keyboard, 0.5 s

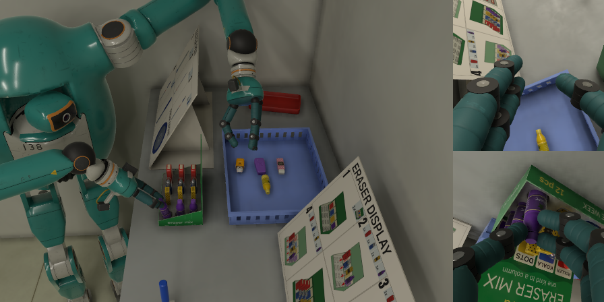R -161 793 727, 65 74 14, -51 30 81, 8, tips 0 -9 144, 12 16 147, -12 14 146. L 59 626 773, 6 67 -74, -89 37 26, 29, tips 0 34 143, 12 -14 156, -12 -10 156. Base. Camera 862, 1 65 76, 100 -2 0

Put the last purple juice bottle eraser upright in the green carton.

R> d13 f5 j11 x8
